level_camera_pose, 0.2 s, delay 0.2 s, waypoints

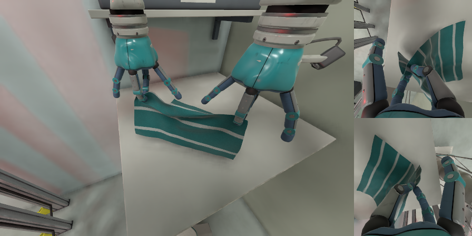R 128 156 176, 0 100 1, -65 1 -76, 0, tips 0 -4 124, 75 0 122, 0 9 124, -83 0 119. L -81 158 260, 0 100 2, 9 -2 100, 0, tips 0 3 122, 75 0 122, 0 -8 122, -85 0 118. Base. Head -6 42. Camera 297, 0 67 74, 100 0 0
R532539294500600501435501424000t500500500i500500500m500500500r500500500 L480540315500600502509498600000t500500500i500500500m500500500r500500500 B500500500 E500500

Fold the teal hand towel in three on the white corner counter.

R531520311501600500473501404000t500528477i501500500m500462466 L474521308500600500465500594000t500474478m500536468r499500500
